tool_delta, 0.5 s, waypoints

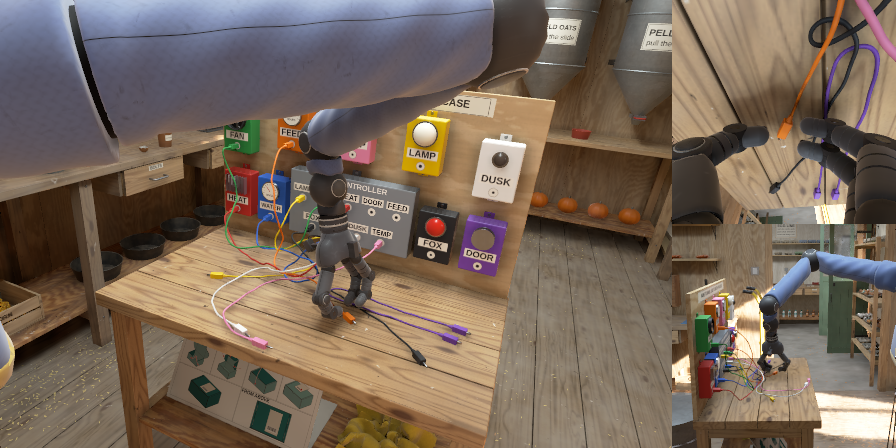R 61 519 814, 22 96 -16, 62 -1 78, 34, tips 0 -29 159, 15 28 160, -15 28 160. Base. Camera 542, 3 37 93, 100 -8 0

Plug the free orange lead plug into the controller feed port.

R506501520500500500483t500507500i500489500m500490500 B500500500
